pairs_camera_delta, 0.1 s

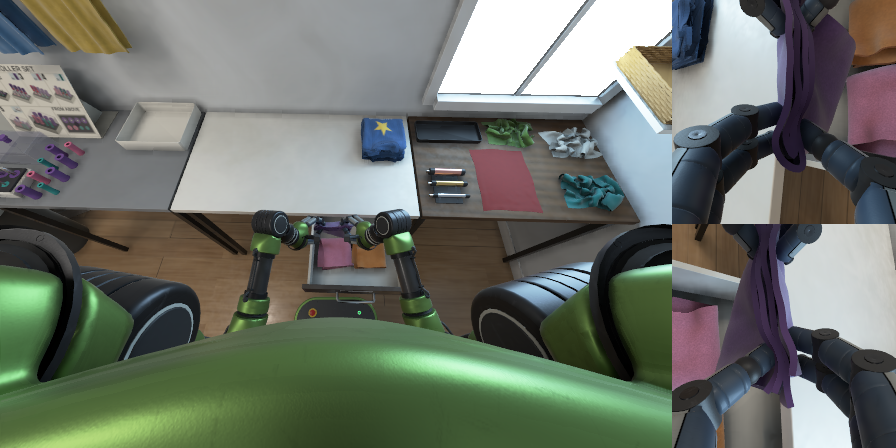R 34 7 807, -53 -26 81, 0 -95 -31, 5, tips 0 -12 146, 12 9 146, -12 11 147. L -59 8 808, 53 -26 81, 0 95 31, 5, tips 0 15 146, 12 -8 147, -12 -8 147. Base. Head 0 66. Camera 1640, 0 -41 -91

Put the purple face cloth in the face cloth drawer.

R: position x=+1 y=-3 z=+7 rotation rx=-0.1 ry=+0.0 rz=+0.0 grip=-5 thumb thumb_x=+0 thumb_y=+28 thumb_z=-15 index index_x=+0 index_y=-21 index_z=-10 middle middle_x=+0 middle_y=-22 middle_z=-10 | L: position x=+0 y=-3 z=+7 rotation rx=-0.1 ry=+0.0 rz=+0.0 grip=-5 thumb thumb_x=+0 thumb_y=-27 thumb_z=-14 index index_x=+0 index_y=+22 index_z=-11 middle middle_x=+0 middle_y=+22 middle_z=-11
